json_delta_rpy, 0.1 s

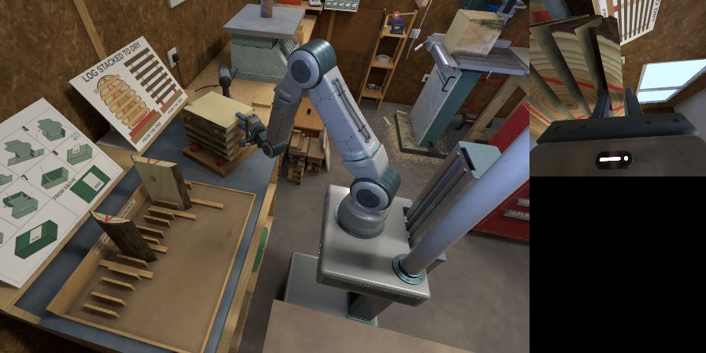R 567 -298 231, 79 -62 -1, 1 -1 100, 28. Base. Camera 270 547 844, 14 -67 -73, -97 -23 2

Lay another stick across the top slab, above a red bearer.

{"arm": {"position": {"x": -11.0, "y": 7.7, "z": 1.6}, "rotation": {"roll": -0.2, "pitch": 0.9, "yaw": 0.0}}}
